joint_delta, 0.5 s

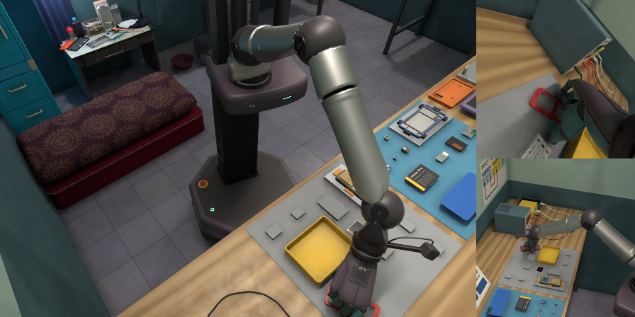R joints -5 61 -3 62 138 -38 -101, 753 -34 804, 1 0 -100, 71 -71 1, 33, tips 16 14 108, 16 80 109, 6 43 73, -10 41 63, -22 39 57. Torso joints 618. Base. Camera 886 -327 1550, -62 21 -76, 34 94 -2

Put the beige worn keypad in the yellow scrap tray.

R499479503513500493501501t500500500i500500500m500500501r500499503l500500502 B500500500
